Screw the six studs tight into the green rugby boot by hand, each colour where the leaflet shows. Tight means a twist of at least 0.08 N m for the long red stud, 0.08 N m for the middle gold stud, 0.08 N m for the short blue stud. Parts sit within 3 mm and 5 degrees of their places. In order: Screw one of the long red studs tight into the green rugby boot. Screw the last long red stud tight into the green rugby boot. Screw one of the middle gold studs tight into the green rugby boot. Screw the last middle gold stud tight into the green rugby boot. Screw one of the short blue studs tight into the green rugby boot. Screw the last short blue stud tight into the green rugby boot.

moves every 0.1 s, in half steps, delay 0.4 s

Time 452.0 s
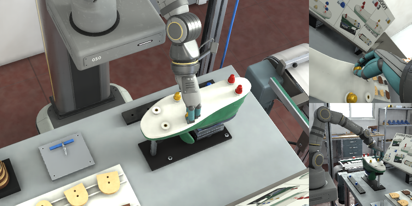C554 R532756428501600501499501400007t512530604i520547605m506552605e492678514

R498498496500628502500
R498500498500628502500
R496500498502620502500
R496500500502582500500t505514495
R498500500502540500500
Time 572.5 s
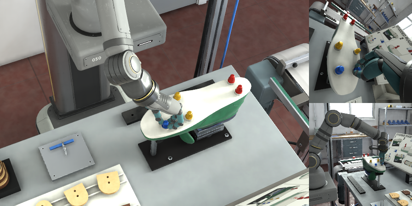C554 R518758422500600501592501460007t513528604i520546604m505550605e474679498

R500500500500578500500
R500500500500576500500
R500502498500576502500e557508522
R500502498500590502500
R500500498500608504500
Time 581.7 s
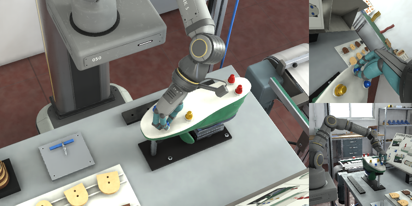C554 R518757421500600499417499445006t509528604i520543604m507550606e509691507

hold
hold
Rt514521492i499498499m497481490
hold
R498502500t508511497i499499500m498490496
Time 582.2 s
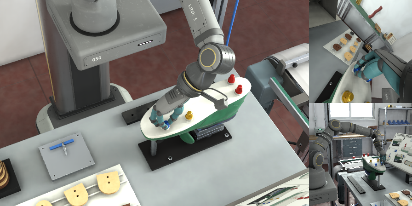C554 R518757421499600500405499469006t509528604i520543604m507551606e512696503

R498502506502498498500t492497500i500501500m502500500
R503500510502490498500t492491502m503504501
R503500508502476500500t492491502i500500499m502505501
R501500508500464500500t492490502i500501500m501504500
R501500508500454500500t491488502i500502500m501504500
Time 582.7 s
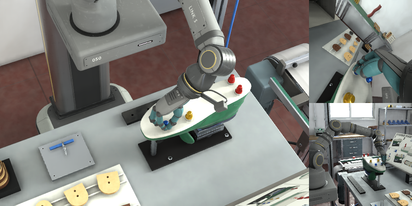C554 R517758421499600500405499470000t520535602i520545605m504548605e512696503

R498494506500460500500t490486500i501512500m500507499
R498482502502474500500t494484499i500518499m499511499
R498466500t499491500i500519499
R498452498t502497500i499510500m499505500
R498438500492500495500i499501501
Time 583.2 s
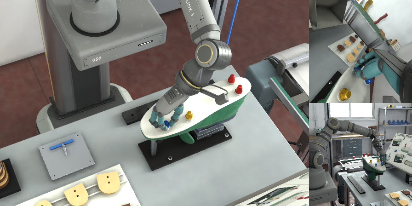C554 R518758422500600500414500449014t513525604i521548605m507554606e509691508

R496426502481500491500t502501500
R493418510471500486500
R491414515467500484500
R489420519467500484500
R489428521467500484500
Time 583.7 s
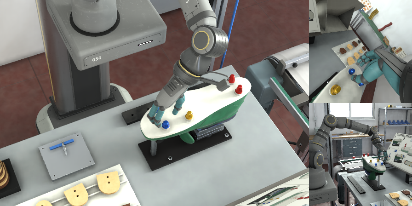C554 R518748422501600497418500443037t512515604i520565605m506564605e504686511

R489442519467500484500
R489456517467500484500e405470516
R493474510473500486500e420480499
hold
hold
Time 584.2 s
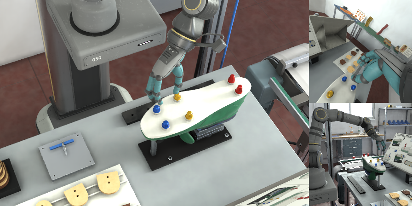C554 R516729425514595471418495443036t512515604i520564605m506564605e487675522

hold
hold
hold
hold
hold
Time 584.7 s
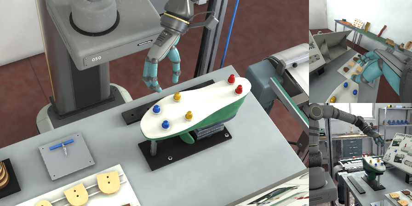C554 R516725426520588458417493444036t512515604i520564605m506564605e477673522

hold
hold
hold
hold
hold
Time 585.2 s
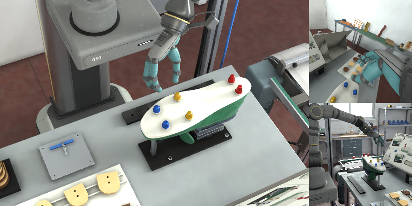C554 R516725427520588458417493444036t512515604i520564605m506564605e477673522

hold
hold
hold
hold
hold
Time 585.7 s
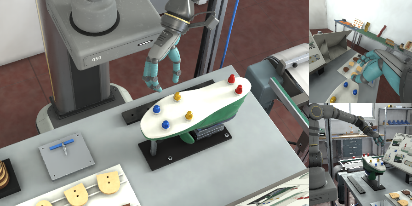C554 R516725427520588458417493444036t512515604i520564605m506564605e477673522

done
